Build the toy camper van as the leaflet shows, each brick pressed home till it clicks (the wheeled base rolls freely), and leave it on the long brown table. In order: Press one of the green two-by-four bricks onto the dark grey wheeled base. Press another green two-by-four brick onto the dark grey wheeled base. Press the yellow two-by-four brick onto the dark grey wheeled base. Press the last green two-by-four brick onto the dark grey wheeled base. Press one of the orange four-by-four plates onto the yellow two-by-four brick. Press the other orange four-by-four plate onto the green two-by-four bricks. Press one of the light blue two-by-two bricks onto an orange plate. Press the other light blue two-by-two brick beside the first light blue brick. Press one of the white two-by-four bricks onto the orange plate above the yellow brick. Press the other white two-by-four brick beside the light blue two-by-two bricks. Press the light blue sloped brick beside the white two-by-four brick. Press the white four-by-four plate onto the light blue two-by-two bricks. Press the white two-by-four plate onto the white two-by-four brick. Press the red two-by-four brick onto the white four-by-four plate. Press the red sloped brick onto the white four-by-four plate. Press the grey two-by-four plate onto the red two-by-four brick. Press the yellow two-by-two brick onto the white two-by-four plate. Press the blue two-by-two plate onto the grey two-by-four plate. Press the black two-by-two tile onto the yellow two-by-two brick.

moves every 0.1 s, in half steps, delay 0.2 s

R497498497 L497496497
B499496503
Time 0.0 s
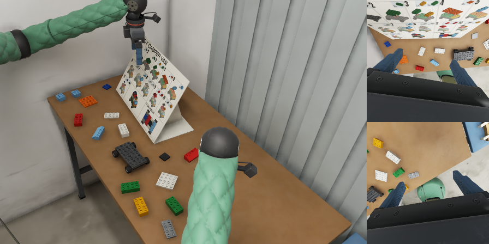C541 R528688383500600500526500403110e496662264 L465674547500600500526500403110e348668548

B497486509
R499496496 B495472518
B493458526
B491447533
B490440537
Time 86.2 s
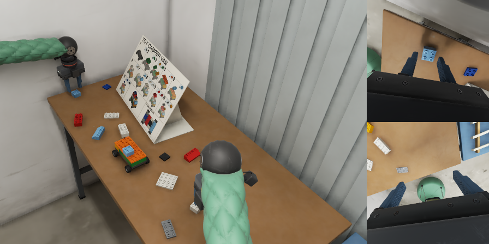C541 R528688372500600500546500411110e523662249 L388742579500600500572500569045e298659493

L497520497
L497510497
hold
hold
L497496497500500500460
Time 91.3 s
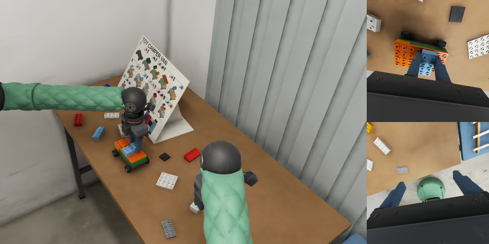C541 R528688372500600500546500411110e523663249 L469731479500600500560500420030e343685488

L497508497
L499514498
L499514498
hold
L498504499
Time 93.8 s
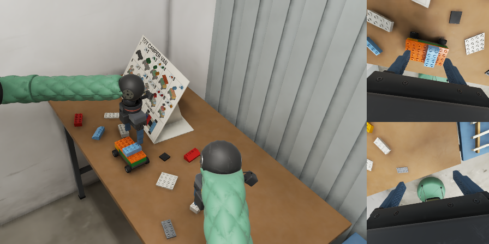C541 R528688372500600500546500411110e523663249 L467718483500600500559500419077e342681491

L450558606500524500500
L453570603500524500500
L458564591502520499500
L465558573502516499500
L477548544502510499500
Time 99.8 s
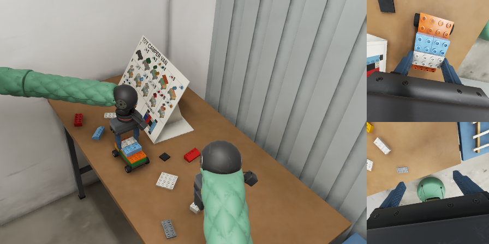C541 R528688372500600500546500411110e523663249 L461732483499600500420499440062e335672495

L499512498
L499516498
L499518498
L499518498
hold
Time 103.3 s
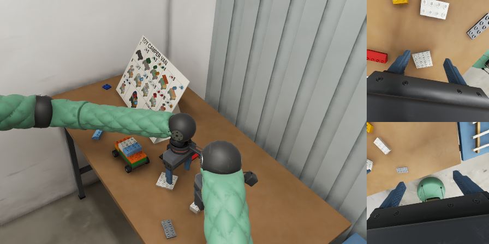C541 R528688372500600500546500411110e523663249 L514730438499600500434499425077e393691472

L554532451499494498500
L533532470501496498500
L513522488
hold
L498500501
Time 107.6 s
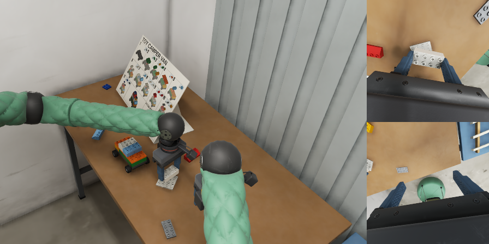C541 R528688372500600500546500411110e523663249 L498730449500600500428500431062e379689479

L399468575500512500500
L414474563498510501500
L441492540
L464506525501504502500
L486512508
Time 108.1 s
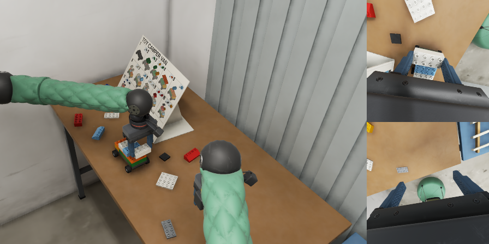C541 R528688372500600500546500411110e523663249 L473724468500600500420500440062e348677493

L495506504
L499500498
hold
hold
hold
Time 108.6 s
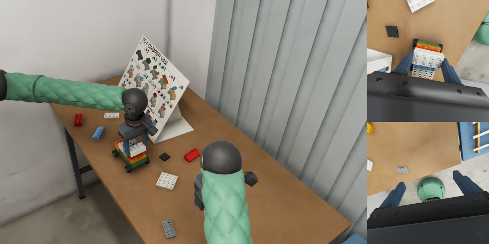C541 R528688372500600500546500411110e523663249 L471726470500600500420500440062e346677493

hold
L501496496
hold
hold
hold
L499502496
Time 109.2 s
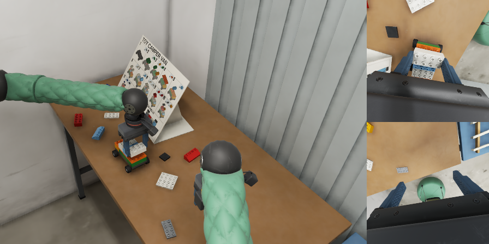C541 R528688372500600500546500411110e523663249 L471726470500600500420500440062e347677493

L499508496500498500500
L499514498
L498518501
L498516499
L498510499
L499506498
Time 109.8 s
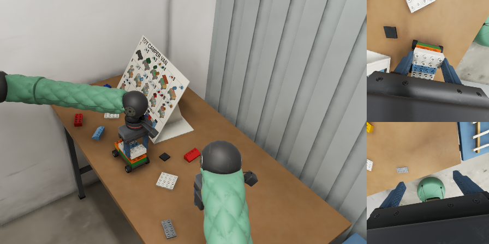C541 R528688372500600500546500411110e523663249 L471729470499600500420499439062e347678492

L499506498
L502502499
L502502501
L502506499
L499510498
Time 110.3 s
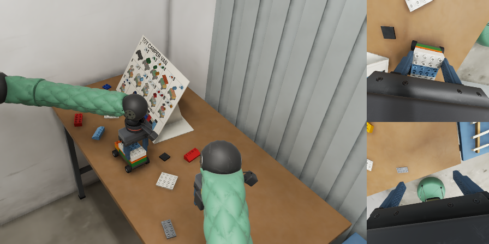C541 R528688372500600500546500411110e523663249 L471731470500600500420500439062e346679492

L499514498
L498518499
hold
hold
L499506496
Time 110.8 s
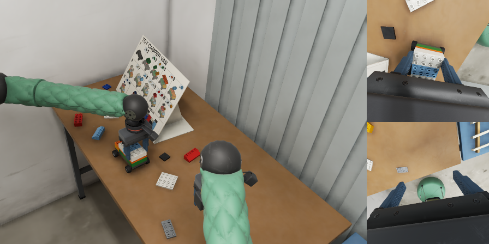C541 R528688372500600500546500411110e523663250 L471732470500600500420500439062e346679492

L499498496
hold
L498498499
hold
hold
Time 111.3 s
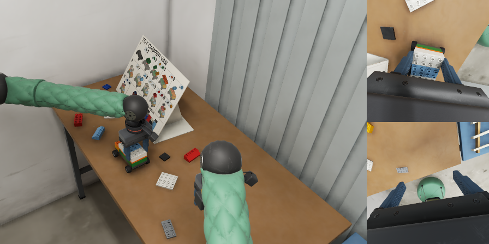C541 R528688372500600500546500411110e523663250 L471732470500600500420500439062e346679492

L499498496500500500514
L499498496500500500511
hold
L498496499
L498494499500500500504
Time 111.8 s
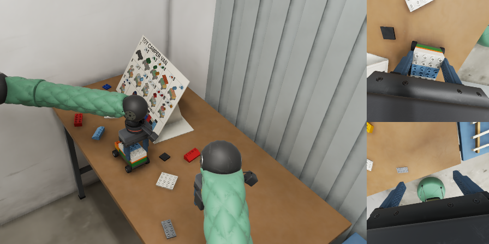C541 R528688372500600500546500411110e523663249 L471733470500600500420500439073e346679492

L498472501
L494440502
L482418516502498499500
L462418534500494500500
L437446556500482500500
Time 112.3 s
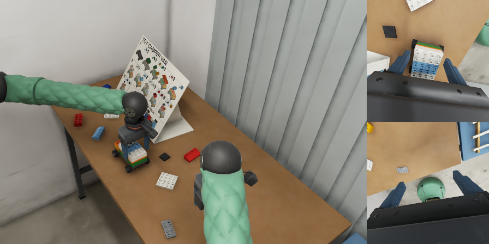C541 R528688372500600500546500411110e523663249 L470728470500600500420500439077e346677493

L418480576500470500500
L406518586500458500500
L405538588500450500500
L407550588500448500500e420462503
L408554585501448502500
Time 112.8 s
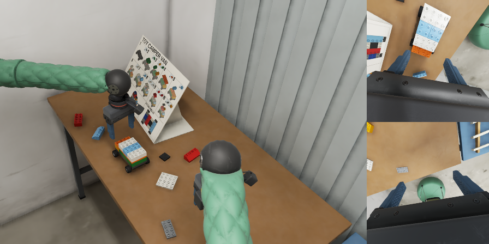C541 R528688372500600500546500411110e523663249 L454718486500600500434500425077e328666497

L412554584500452500500
L419550574500460500500
L438544558500472500500
L460540535500482500500
L481528514
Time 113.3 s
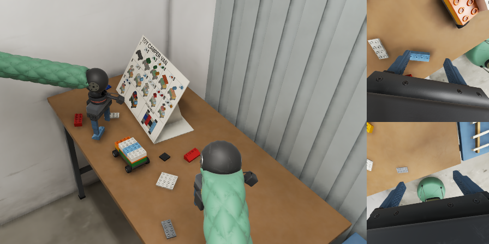C541 R528688372500600500546500411110e523663249 L429734509500600500474500403077e305653497

L493510504
hold
hold
L500510500502498499500
L502524501
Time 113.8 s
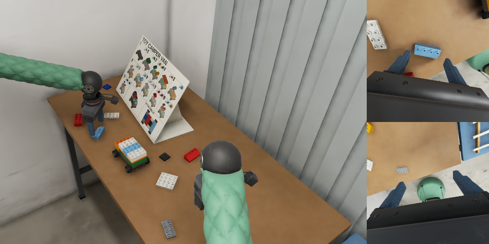C541 R528688372500600500546500411110e523663249 L426739512500600499479499402077e303653497

L502532499
L501528498
L499520496
L498510499
L498502499
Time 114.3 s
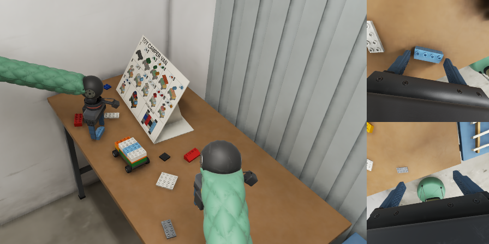C541 R528688372500600500546500411110e523663249 L426745513500600500480500402077e305656496

hold
L499496496500500500460
L499498498500500500460
L499498498500500500460
L499496498500500500490
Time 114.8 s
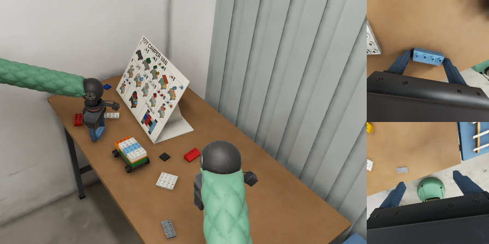C541 R528688372500600500546500411110e523663249 L426747513500600500480500402063e305657496

L499496498500500500490
L499496498500500500490
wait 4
L506470492500504500500
L518442482500512500500
L545424460500532500500
L571430438500552500500
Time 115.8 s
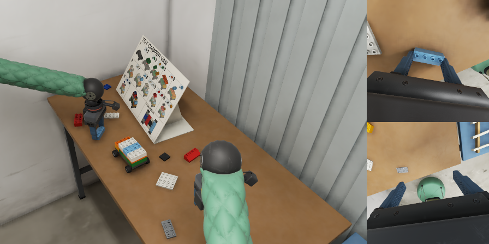C541 R528688372500600500546500411110e523663249 L427745512500600499479499402062e305657496

L588436424500566500500
L594440423500570500500
L584446430500562500500
L570458440500550500500
L546480457502532499500
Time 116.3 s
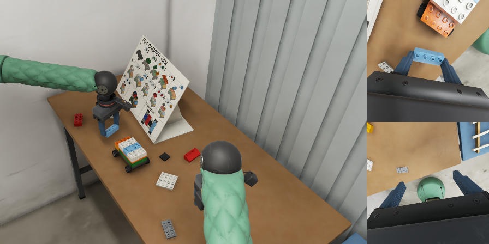C541 R528688372500600500546500411110e523663249 L444729498500600500439499421062e318662497

L529498471501518498500
L513506486
L503504495
hold
hold
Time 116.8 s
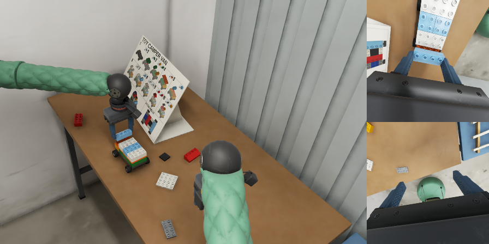C541 R528688372500600500546500411110e523663249 L456725489500600500420500440062e329667497

hold
L499502498
L499510498
L501516498
L501518496
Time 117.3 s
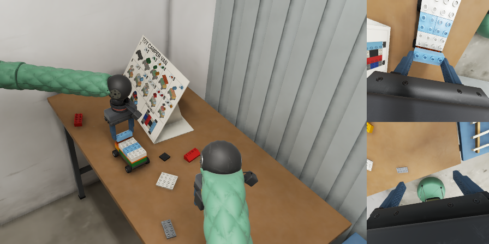C541 R528688372500600500546500411110e523663249 L456727489500600500420500439062e329668496

L501514496
L499510498
L499508498
L499506498
L500502500
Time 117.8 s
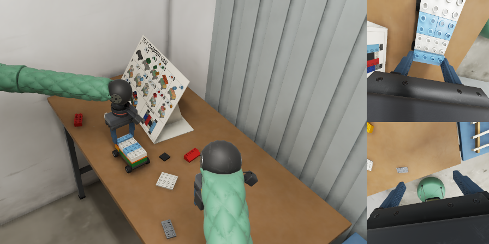C541 R528688372500600500546500411110e523663249 L456731489500600500420500439062e330670496

L502502501
L502506499
L499512498
L499516498
L498518499
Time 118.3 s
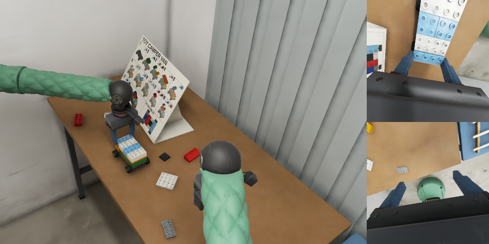C541 R528688372500600500546500411110e523663249 L457732489500600500420500440062e330670495

L498518499
hold
L499506498
L499500496
hold
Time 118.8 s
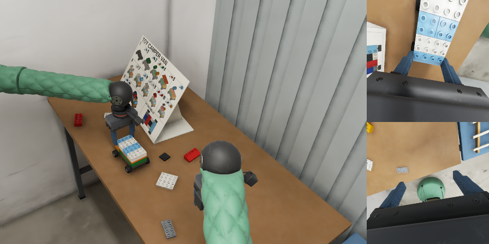C541 R528688372500600500546500411110e523663250 L457732489500600500420500440062e330670495

L499498498500500500500
hold
hold
L499500496500500500514
L499500496500500500511
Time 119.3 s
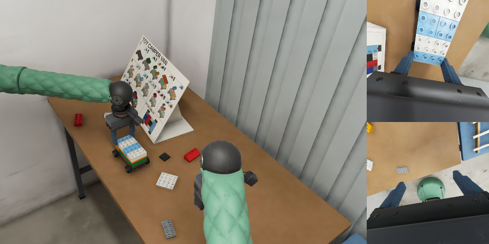C541 R528688372500600500546500411110e523663249 L457732489500600500420500440062e330670495

hold
hold
L498494499500500500504
L499472496
L503444495
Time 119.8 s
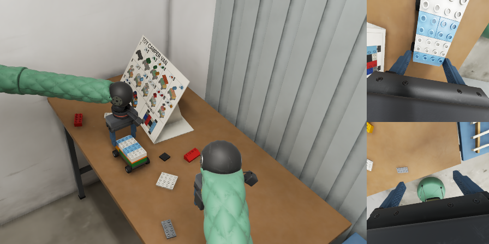C541 R528688372500600500546500411110e523663249 L457733489500600500420500440073e330670495

L516422485500498500500e531488508
L533416470500494500500e552494506
L556442448500486500500e579520494
L576478432500474500500
L589514420500464500500
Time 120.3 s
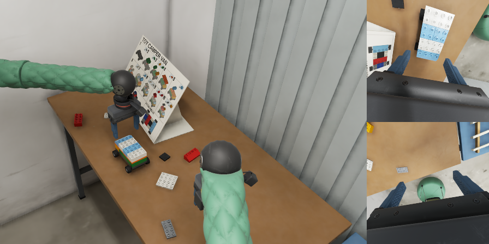C541 R528688372500600500546500411110e523663249 L461718485500600500422500437077e334667497

L592538417500456500500
L590554417500454500500
L587556420502454499500
L582554424502458499500
L575550430500464500500
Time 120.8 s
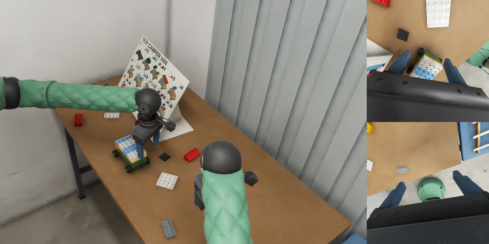C541 R528688372500600500546500411110e523663249 L486727464500600499452499412077e362685486

L556544448500476500500
L534540467502486499500
L513526486
hold
L498498499499500498500
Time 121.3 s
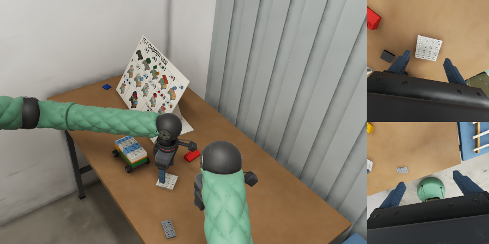C541 R528688372500600500546500411110e523663250 L499738453499600500470500405077e375693477

hold
L499498498
L501508502
L501524504
L501536502
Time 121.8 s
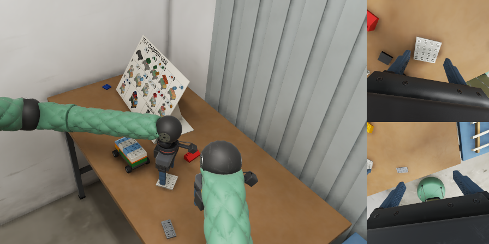C541 R528688372500600500546500411110e523663249 L499739453500600500470500405077e375694477

L500536500
L500528500
L499518498
hold
L498500499
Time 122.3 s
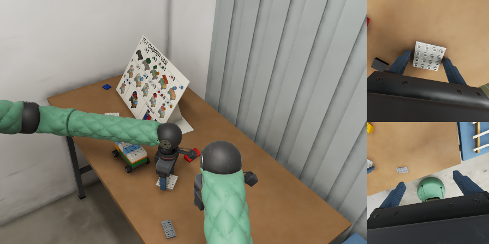C541 R528688372500600500546500411110e523663249 L500748453500600500470500405077e375697475

L498498499500500500460
L498498499500500500460
L499498498500500500460
L499496498500500500460
L499496498500500500490
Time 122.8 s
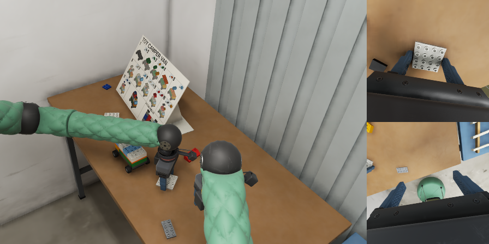C541 R528688372500600500546500411110e523663249 L500748453500600500470500405063e375697475

L498496499500500500490
L498496499500500500490
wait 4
L498472501
L496442501
L488408508500504500500
L475396514500510500500
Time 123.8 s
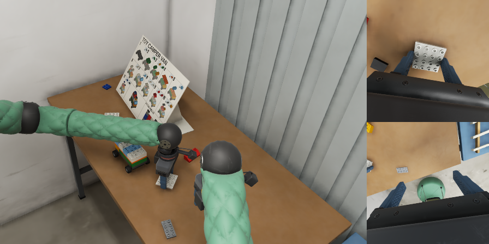C541 R528688372500600500546500411110e523663249 L499743454500600500470500405062e375695476

L452404529500526500500
L429422544500544500500
L412454555500556500500
L405480559500558500500
L408498556501552502500
